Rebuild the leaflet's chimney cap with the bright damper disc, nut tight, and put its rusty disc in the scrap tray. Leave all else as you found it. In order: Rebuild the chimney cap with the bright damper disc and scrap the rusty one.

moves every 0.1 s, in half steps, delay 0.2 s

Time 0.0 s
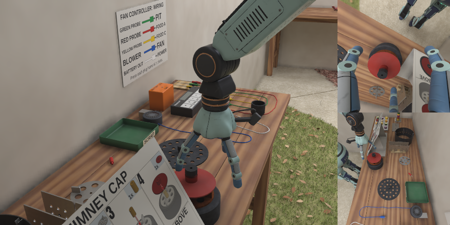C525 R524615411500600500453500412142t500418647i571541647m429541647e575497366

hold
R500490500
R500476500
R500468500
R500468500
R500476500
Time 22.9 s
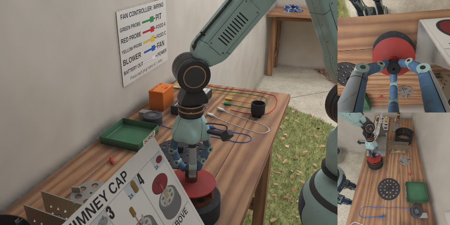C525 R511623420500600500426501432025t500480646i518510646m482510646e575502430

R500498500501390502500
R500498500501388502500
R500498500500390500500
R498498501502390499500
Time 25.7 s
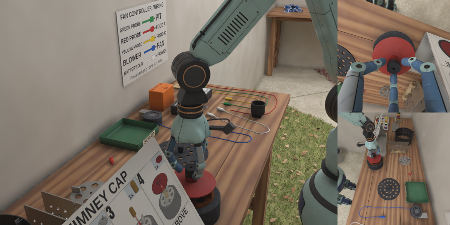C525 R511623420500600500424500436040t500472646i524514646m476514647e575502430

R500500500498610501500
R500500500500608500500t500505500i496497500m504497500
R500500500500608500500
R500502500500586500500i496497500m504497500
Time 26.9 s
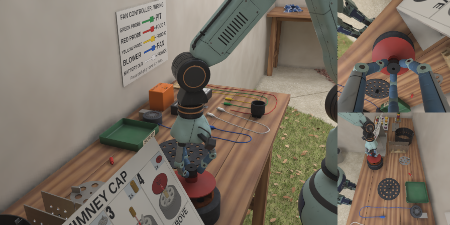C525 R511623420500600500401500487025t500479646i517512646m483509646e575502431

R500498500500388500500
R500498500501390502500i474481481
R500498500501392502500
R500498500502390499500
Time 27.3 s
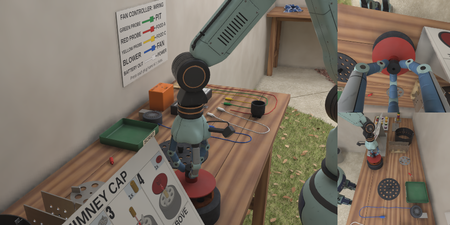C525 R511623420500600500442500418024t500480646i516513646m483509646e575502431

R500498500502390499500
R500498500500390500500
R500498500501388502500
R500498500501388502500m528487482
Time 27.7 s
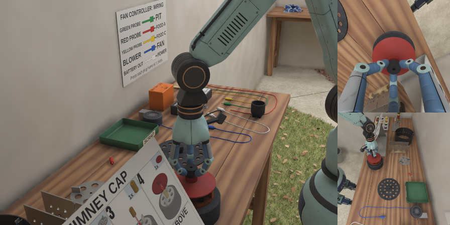C525 R511623420500600500520500402024t500480646i516513646m483509646e575502431

R500498500500390500500
R499498503500392500500t500512495i486489492m515493492
R499498503500390500500t500499500i499500500m500499500
R498498501500412500500t500498500i502501500m498501500
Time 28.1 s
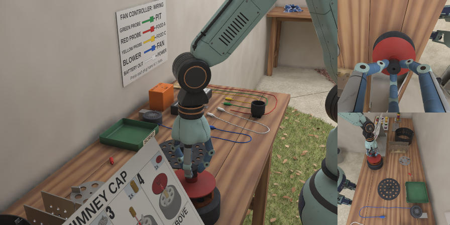C525 R511623419500600500585500448024t500480646i516513646m483509646e575502431

R498498501500456500500t500496500i504501500m497502500
Rt500494500i506501500m496504500
Ri507500500m495504500
Ri505500500m497503500
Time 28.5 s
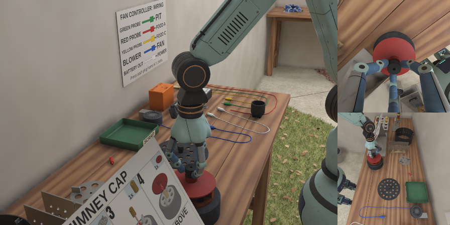C525 R511622420500600500600500496032t500476646i519515646m479511647e575502431

R502500499500524500500i502499500
R502500499500568500500
R500500500500600500500
R500500500500608500500
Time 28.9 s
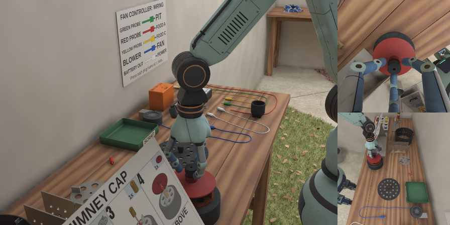C525 R511622420500600500598500482040t500472646i524515647m476514647e576502431

R500500500500610500500
R500500500500610500500
R500500500500612500500
R500500500500608500500
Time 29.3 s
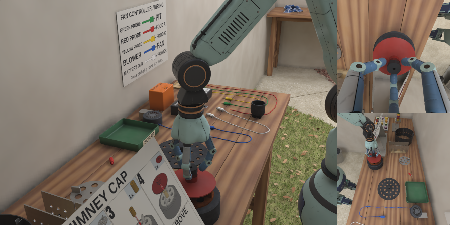C525 R511622420500600500545500411040t500472646i524514646m476514647e576502431

R500500500498610501500
R500500500498610501500
R500500500499612498500
R500500500499610498500
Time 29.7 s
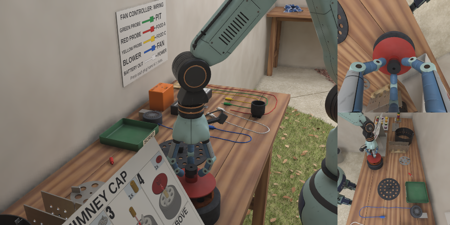C525 R511622420499600500476500403040t500472646i524514646m476514647e576501431

R500500500500610500500
R502500499500610500500
R502500499500612500500
R500500500500610500500
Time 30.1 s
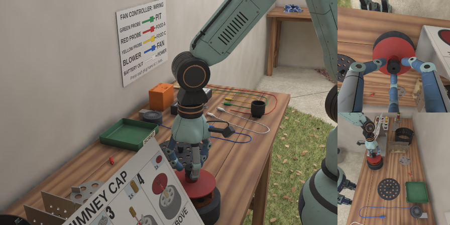C525 R511622420500600500412500452040t500472646i524514646m476514647e576502430

R500500500498610501500t500504500i496497500m504497500
R500500500498612501500
R500500500500586500500t500504500i496497500m504498500
R500500500500542500500t500504500i496498500m504498500
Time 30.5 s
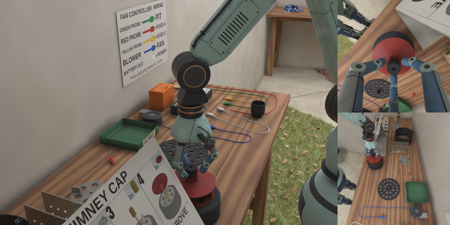C525 R511622420500600500405500532036t500474646i523513647m477513647e576502431

R500500500500486500500t500504500i496498500m504498500
R500500500500432500500t500504501i496498500m500499500
R500500500500400500500t500503499i495497498m506497498
R500500500500392500500t500511494i485490491m517492491
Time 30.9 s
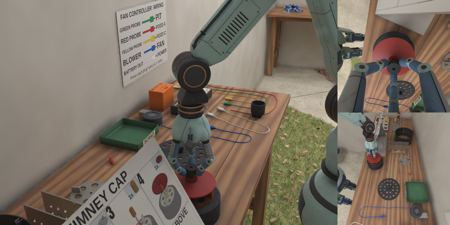C525 R511622420500600500411500546029t500478646i519512647m480511647e576502431

R500502500500390500500t500520489i475484483m528486483
R500500500500388500500t500522488i473483481m530485480
R500498500501392502500m529485481
R500498500501390502500
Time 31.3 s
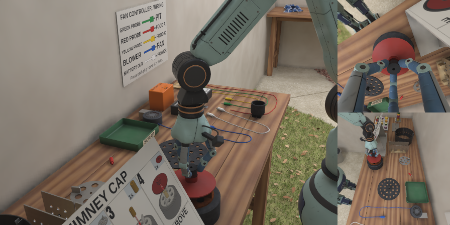C525 R511623420500600500409500458025t500480646i517510646m481510646e576502431

R500498500502388499500m529486482
R499498498502390499500
R499498498500390500500
R500498500500392500500
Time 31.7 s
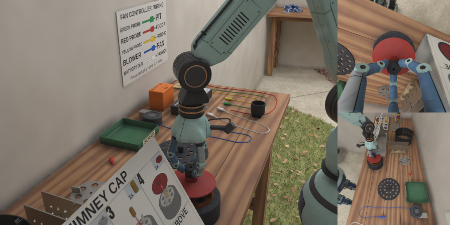C525 R511623420500600500461500408025t500480645i517510646m481510646e576502430

R500498500500390500500
R499498498500388500500
R500498500501390502500
R500498500501388502500
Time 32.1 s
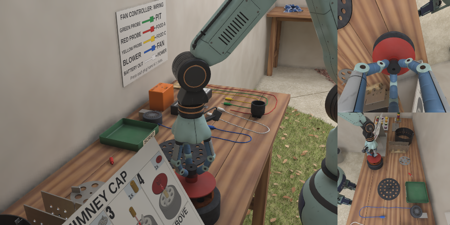C525 R511622420500600500540500408025t500480645i518510646m482510646e576502431

R502498499500390500500t500511495i485492492m515492492
R500498500500390500500t500499500i499500500m501500500
R500498500500416500500t500498500i502501500m498501500
R502498499500458500500t500496500i504502500m497502500
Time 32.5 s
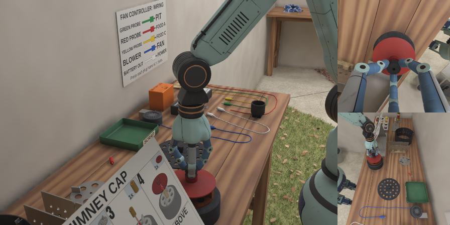C525 R511622420500600500594500467026t500479646i518510646m481510646e576501431

Rt500496500m497502500
R500500500
Ri502501500
R500502500500524500500t500499500i502501500m499501500
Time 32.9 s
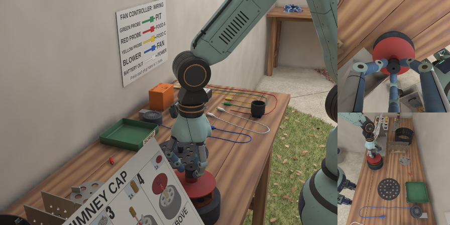C525 R511622420500600500600500495035t500474646i521512646m477512646e576501431

R500502500500568500500t500499500m499501500
R500500500500598500500t500498500i502501500m499501500
R500500500500610500500m499501500
R500500500500610500500
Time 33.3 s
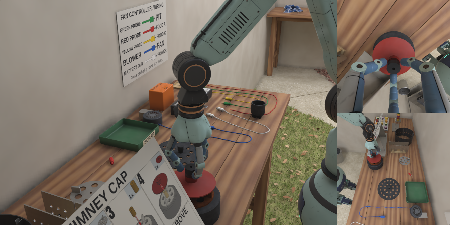C525 R511622420500600500589500454038t500473646i523513646m476513646e576501431

R500500500500608500500
R500500500500610500500
R499500498500610500500
R499500498500610500500
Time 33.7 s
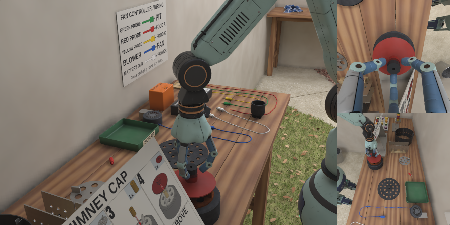C525 R511622420500600500536500407040t500472646i524514646m476514647e576501431

R498500501498608501500
R498500501498610501500
R500500500499610498500
R500500500499610498500
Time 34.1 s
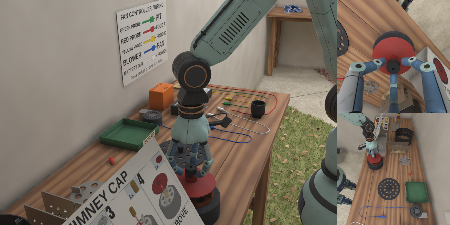C525 R511622420499600500456500410040t500472646i524514646m476514647e576501431

R500500500500610500500
R500500500500610500500
R500500500498608501500
R500502500498608501500t500503500i496498500m504498500
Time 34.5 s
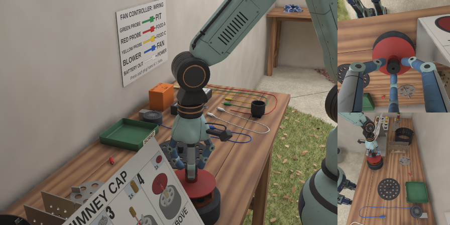C525 R511622420500600500402501482040t500472646i524514646m476514647e575502430

R501500502500612500500
R500500500500586500500t500503500m504498500
R500500500500540500500t500503501i496498501m504498500
R500500500500486500500t500503501m504498500
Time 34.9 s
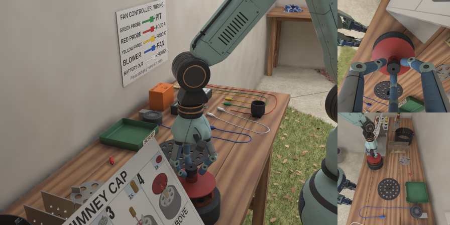C525 R511622420500600500413500549034t500475646i521512646m479512647e575502431

R500500500500432500500t500504500i496498500m504497500
R500500500500402500500t500501500i495497500m500500499
R500500500500392500500t500505498i493495497m507497497
R500500500500390500500t500514493i482488489m519491490
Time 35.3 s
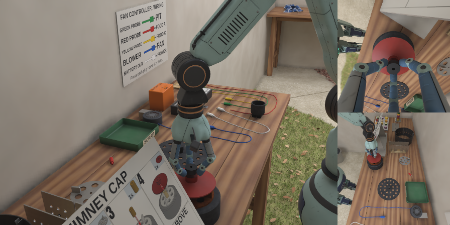C525 R511622420500600500402500518029t500477647i518512648m481510647e575502431

R500500500500390500500t500522489i473482481m528486483
R500500500500390500500t500523488i472481479m529485481
R500498500503390501500
R500498500503390501500i473481480
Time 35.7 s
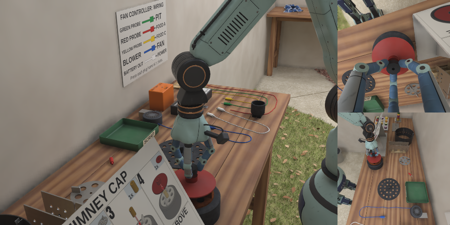C525 R511623420500600500414500449025t500479646i517511647m483509646e575502431

R501498502500390500500m527486482
R501498502500390500500
R501498502500392500500
R499498503502388499500
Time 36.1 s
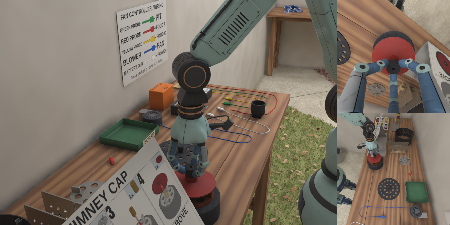C525 R511623419500600500479500402024t500479646i517511647m483509646e576502431

R498498501502390499500
R498498501501388502500
R499498503501390502500
R498498501500392500500t500511495i485489492m515492493
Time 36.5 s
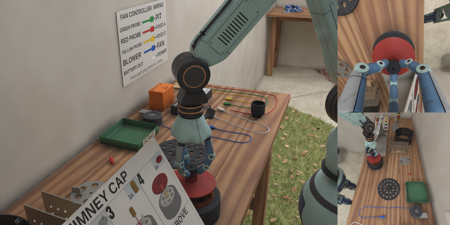C525 R511623419500600500558500419024t500479646i517511647m483510646e576502430

R498498501500390500500t500499500i500499500m501500500
R498498501501414502500t500498500i502501500m498501500
R498498501501460502500t500496500i503502500m497502500
R498500501500490500500t500494500i506502499m495503499
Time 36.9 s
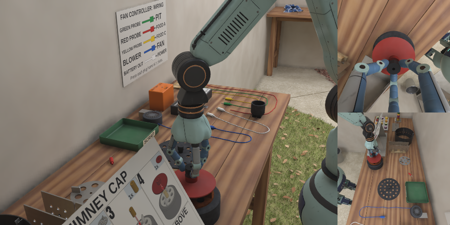C525 R511622420500600500599500486027t500478646i518512647m482510647e576501431

Rt500495500i507501499m495504499
Rt500498500i504500499m496502500
R500500500500526500500i502500500
R500500500500568500500m500500501
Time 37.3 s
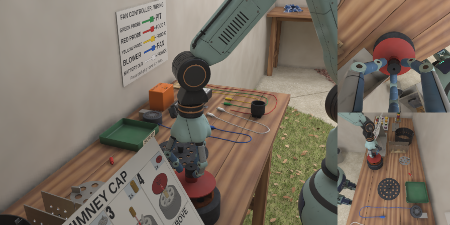C525 R511622420500600500600500496039t500472646i524514646m477513646e576502431

R500500500500598500500
R500500500500610500500
R500500500498610501500
R500500500498608501500
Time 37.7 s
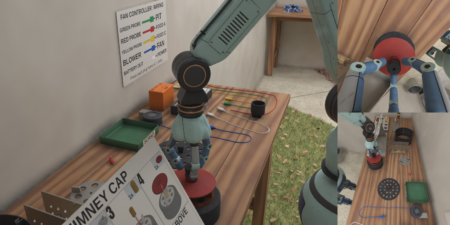C525 R511622420500600500577500436040t500472646i525514646m476514647e576502431

R500500500500610500500
R500500500499610498500
R499500498499610498500
R500500500500610500500t500500501
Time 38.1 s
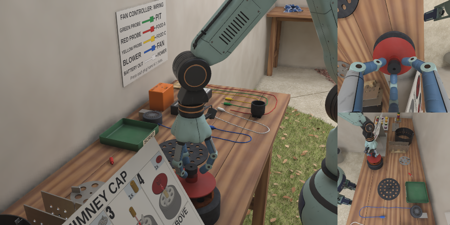C525 R511622420500600500516500401040t500472646i525514646m476514647e576502431

R500500500500608500500
R500500500500608500500
R500500500500610500500
R500500500498610501500
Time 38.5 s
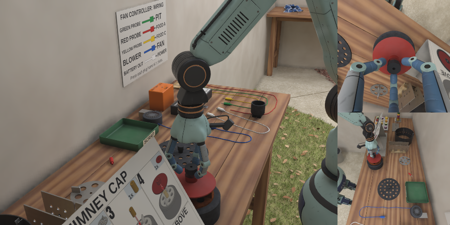C525 R511622420500600500439500421040t500472647i525514646m476514647e576502430

R500500500498610501500
R500500500500610500500
R500500500500610500500t500506500i496498500m505497500
R500500500498608501500
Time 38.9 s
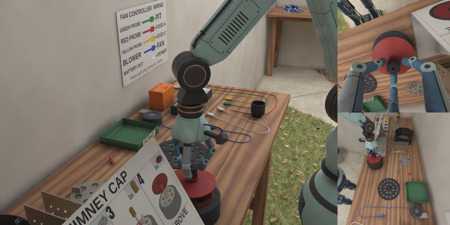C525 R511622420500600500400500492040t500472647i525514646m476514647e576502431

R500500500498584501500t500506500i496498500m505497500
R500500500500544500500t500501499i496498500m505497500
R500500500500486500500i496498500m501499499
R500500500500432500500i496497500m500500499
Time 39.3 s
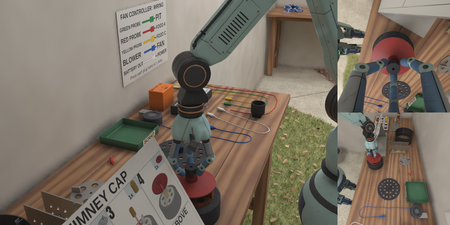C525 R511622420500600500418500557031t500477647i521512646m480512647e576502431

R500498500500400500500i496497500
R500498500502392499500t500506498i495496497m508496497
R500498500502390499500t500515494i484490491m519489491
R500498500500390500500t500522489i475483482m527484483
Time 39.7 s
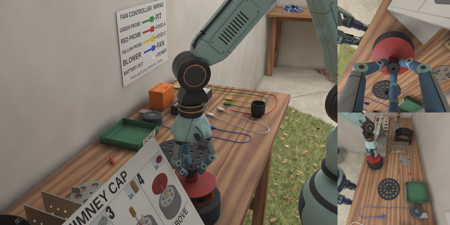C525 R511622420500600500400500498028t500477646i518512647m481511646e576501431

R502498499500388500500t500523488i473482481m528484482
R502498499500390500500
R502496499500390500500
R501496502500390500500i475481481
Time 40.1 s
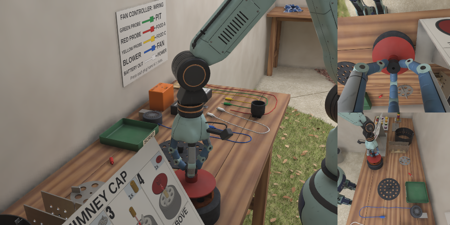C525 R511622420500600500427500432024t500479646i517512646m484509646e576501431

R501496502502390499500
R501494502503390501500
R501494502501388502500
R501494502500390500500
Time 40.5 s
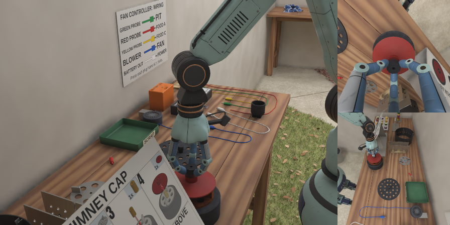C525 R511622419500600500500500400024t500479646i517512646m484510646e576501430

R499494503500414500500
R499496503500456500500
hold
hold
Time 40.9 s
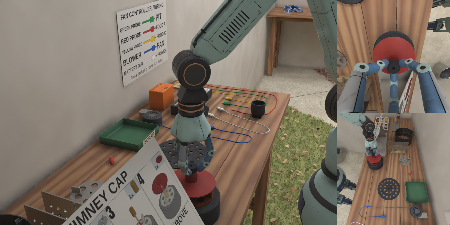C525 R511621419500600500564500423024t500479646i517511646m484510646e576501431

R501478502i475480481
R498458504500504500500
R489448517500514500500
R479456531500524500500t500517493i480485487m518488489
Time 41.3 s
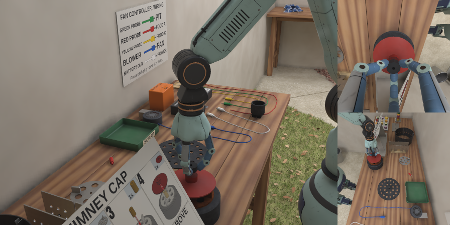C525 R511618420500600500565500424024t500479646i518511646m485510645e579500431

R468490545500532500500t500516493i481486488m516489490
R461530557502536499500
R459556561502536499500
R460564558500536500500t500519491i478485486m518487489
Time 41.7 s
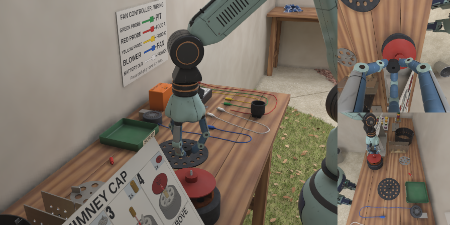C525 R506613427500600500550500413025t500478646i519509646m485510645e576502433

R463566556501536502500t500522489i475484483m521485486
R465566555501536502500t500524488i473482481m523484484
R465568552501536502500
R466568549501534502500
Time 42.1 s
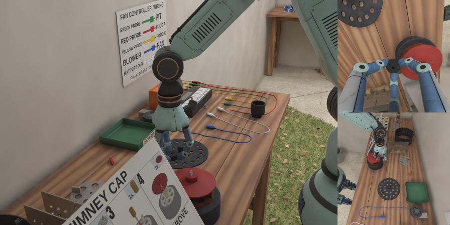C525 R497627440500600500525500403024t500478646i518510646m485509645e562509437

R467570548501534502500
R471568543501532502500
R482560527501522502500
R492550510501512502500
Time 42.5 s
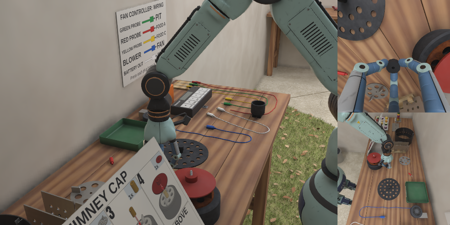C525 R490642450500600500499500400024t500478646i518509646m485509645e550519443

R499534503
R500520500500502500500t501516493i481487489m515488491
Rt500506498i493495497m505496497
R500500500t500499500i501500500m499501500
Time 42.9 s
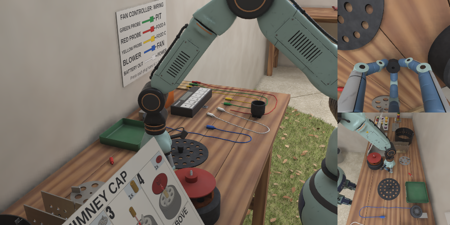C525 R488652453500600500491500400024t500478646i518509646m485509645e546524444

Rt500497500i503501500m498502500
Rt500495500i504502500m496502500
Rt500495499i504503499m492504500
Rt500497500i503503500m493503501
